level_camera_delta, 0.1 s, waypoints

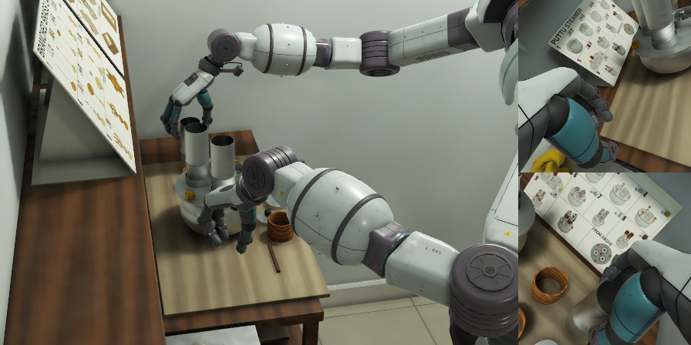R -186 1035 1937, 0 100 0, -90 0 -44, 66, tips 21 15 153, 34 101 154, 9 102 154. L -55 968 1320, 0 100 0, 81 0 -59, 33, tips 22 -31 153, 34 -84 155, 9 -84 154. Base. Camera 1174, 0 52 85, 100 -1 0

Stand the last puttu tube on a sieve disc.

R500499500500499500490t500505500i500495500m500495500 L501499501500500500499t500500500i500499500m500500500 B500500500
